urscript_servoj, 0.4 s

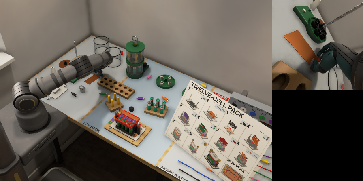R joints 36 69 47 79 -7 37 -99, 574 58 818, 21 -1 -98, 11 99 1, 9, tips 15 24 90, 15 54 91, 5 36 62. Torso joints 566. Base. Camera -459 -913 2029, 60 40 -69, 56 -83 0
servoj([0.6323, 1.2058, 0.8205, 1.3743, -0.1142, 0.6431, -1.7327])
rq_move(227)
set_thumb([0.015, 0.024, 0.090])
set_index([0.015, 0.054, 0.091])
set_middle([0.005, 0.036, 0.062])
set_torso([0.566])
set_base([0.000, 0.000, 0.0000])

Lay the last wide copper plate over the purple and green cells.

servoj([0.6321, 1.2063, 0.8183, 1.3739, -0.1158, 0.6425, -1.7330])
rq_move(248)
set_thumb([0.015, 0.028, 0.090])
set_index([0.015, 0.048, 0.092])
set_base([0.000, 0.000, -0.0001])
